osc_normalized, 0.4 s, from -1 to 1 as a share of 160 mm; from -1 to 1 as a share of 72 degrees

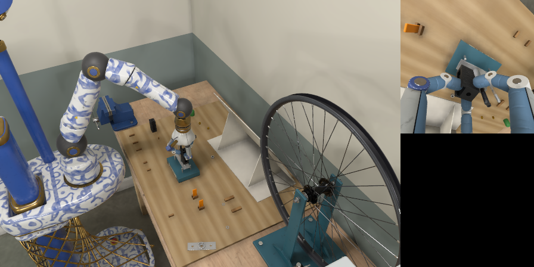R 460 -128 133, -1 9 -100, 0 100 9, 22, tips 0 -16 131, 18 9 132, -19 9 132. Base. Camera 127 -1099 1140, 29 69 -66, 90 -42 -4

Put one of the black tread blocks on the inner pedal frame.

[0.002, 0.000, -0.104, 0.000, 0.000, 0.000, 0.90, 0.000, 0.000, 0.000, 0.000, 0.000, 0.000, 0.000, 0.000, 0.000, 0.000, 0.000, 0.000]
